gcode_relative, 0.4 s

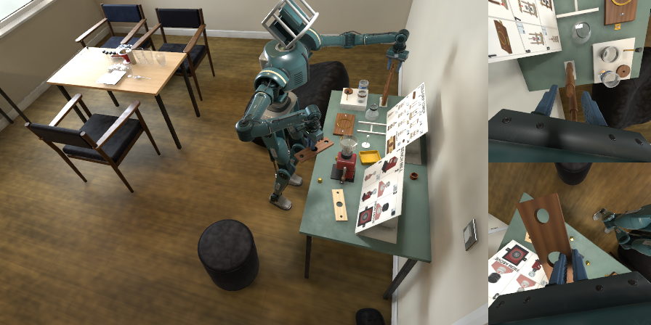R 329 -363 1091, 1 -1 -100, -88 48 -1, 11. L 522 478 1035, 0 0 -100, -99 17 0, 46. Base. Camera 684 -1340 2224, -41 51 -76, 86 50 -13

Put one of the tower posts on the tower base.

T1 G91 G1 X0.0 Y0.0 Z0.0 A0.0 B0.0 C0.0 S0.2
T2 G91 G1 X0.4 Y-1.6 Z-46.3 A0.0 B0.0 C-0.5 S46.1
